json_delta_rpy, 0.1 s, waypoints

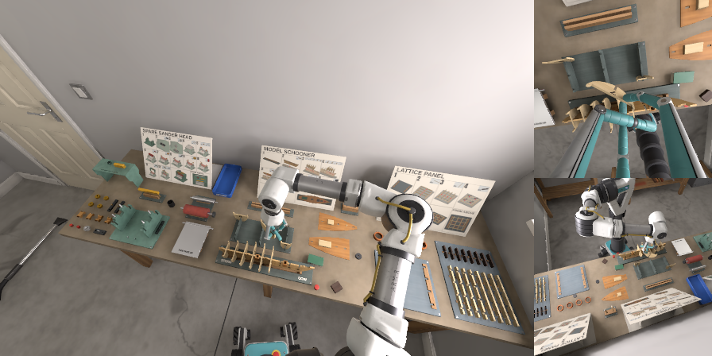R 495 -50 182, 3 1 -100, -83 -56 -3, 32, tips 0 53 154, 6 3 198, -6 4 198. Camera 112 -10 1030, 62 -4 -78, -6 -100 0

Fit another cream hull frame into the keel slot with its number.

{"arm": {"position": {"x": -66.4, "y": -15.8, "z": 0.9}, "rotation": {"roll": 0.2, "pitch": -0.1, "yaw": -24.7}, "grip": 0.16, "thumb": {"thumb_x": 0.0, "thumb_y": -0.3, "thumb_z": 0.1}, "index": {"index_x": -10.0, "index_y": -1.6, "index_z": -3.3}, "middle": {"middle_x": 9.4, "middle_y": -1.7, "middle_z": -2.9}}}
